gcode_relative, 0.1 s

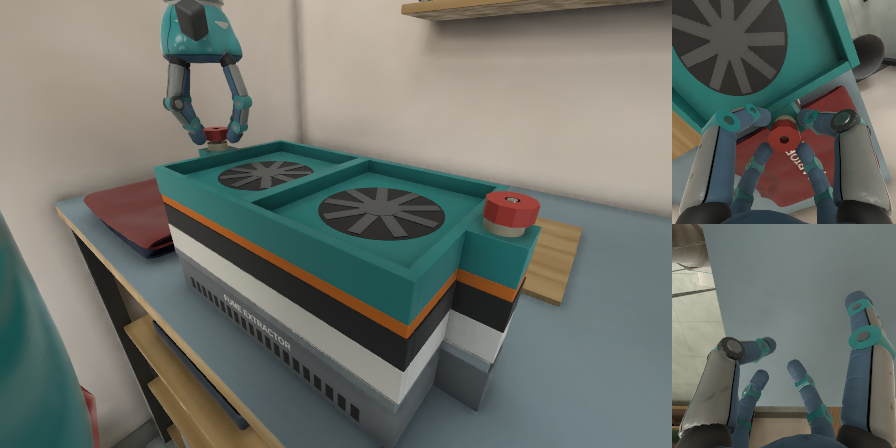R 397 -115 229, 0 0 -100, 80 -61 0, 20, tips 0 -20 123, 75 0 122, 0 14 124, -32 0 123. L 299 456 173, 0 -1 -100, -94 -34 0, 38, tips 0 26 123, 26 0 123, 0 -26 123, -26 0 123. Base. Head 47 27. Camera 139 67 244, 61 65 -45, 73 -68 0

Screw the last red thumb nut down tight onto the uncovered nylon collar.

T1 G91 G1 X0.0 Y0.0 Z0.0 A0.0 B0.0 C0.0 S20.6
T2 G91 G1 X0.0 Y0.0 Z0.0 A-0.3 B0.4 C10.9 S38.0
